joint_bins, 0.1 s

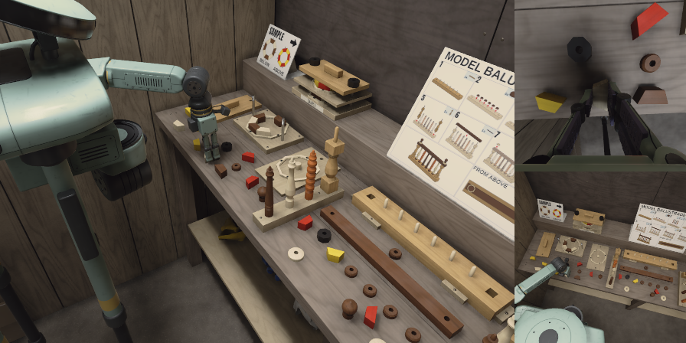R joints -102 108 79 135 72 81 -32, 526 162 30, 9 -1 -100, -5 -100 1, 23. Torso joints 618. Base. Camera 113 -821 763, 41 68 -61, 86 -51 0

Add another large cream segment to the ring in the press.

128 129 124 125 124 130 129 0 128 128 128 128
